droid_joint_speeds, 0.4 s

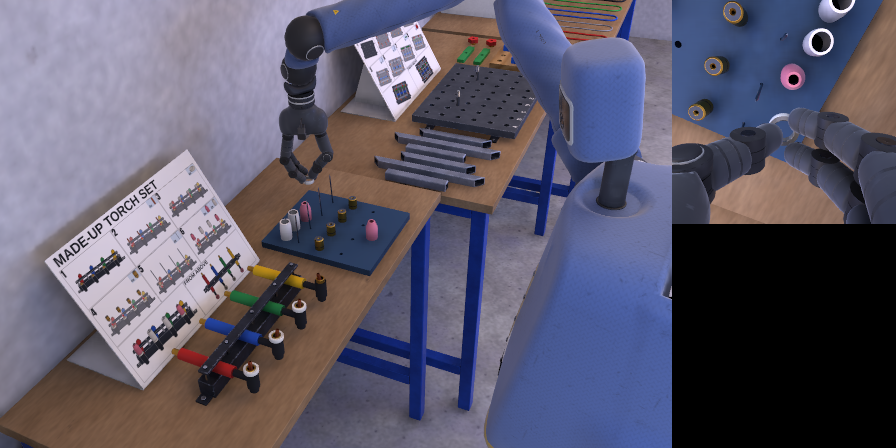R joints 131 34 -125 101 -74 30 124, 775 -236 111, 0 0 -100, 89 46 0, 2, tips 0 -12 177, 15 13 179, -15 11 178. Torso joints 505. Base. Camera -79 963 998, 45 -68 -58, -86 -52 -5

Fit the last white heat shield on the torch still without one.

[0.13, -0.14, 0.09, 0.27, 0.09, 0.09, -0.28, 1.00, 0.000, 0.000, 0.000, 0.000, 0.000, 0.000, 0.000, 0.000, 0.000, 0.001, 0.000, 0.000, 0.000]
